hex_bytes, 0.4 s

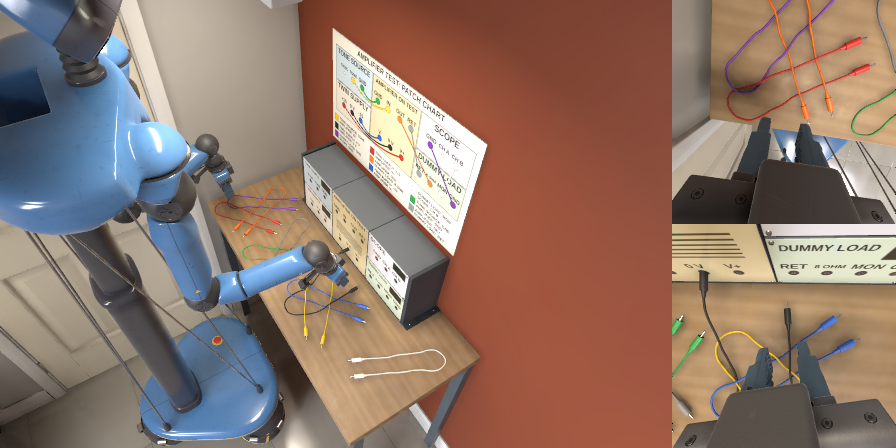R 12 1200 848, 29 91 28, 69 0 -73, 30. L -394 1167 1211, 12 99 7, 51 0 -86, 30. Base. Camera 1318, 0 74 67, 100 0 0

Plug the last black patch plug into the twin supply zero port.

92B881ACB85390A740AE7800800800800800800AD6800800800
